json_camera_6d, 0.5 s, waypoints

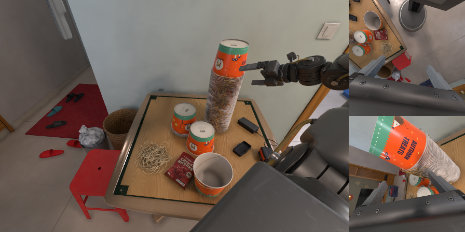R 318 -171 682, -61 -12 78, 71 35 61, 110. L -191 -89 179, 0 75 66, -78 42 -47, 110. Camera 744, 0 -75 -66
{"right": {"position": [0.318, -0.171, 0.682], "rotation": [0.349, -0.929, 0.127, 0.713, 0.351, 0.607], "gripper": 0.110}, "left": {"position": [-0.191, -0.089, 0.179], "rotation": [0.632, 0.514, -0.581, -0.775, 0.417, -0.474], "gripper": 0.110}}

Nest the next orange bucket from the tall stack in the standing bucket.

{"right": {"position": [0.301, -0.189, 0.711], "rotation": [0.416, -0.900, 0.131, 0.706, 0.410, 0.578], "gripper": 0.110}, "left": {"position": [-0.191, -0.089, 0.179], "rotation": [0.632, 0.513, -0.581, -0.775, 0.418, -0.474], "gripper": 0.110}}
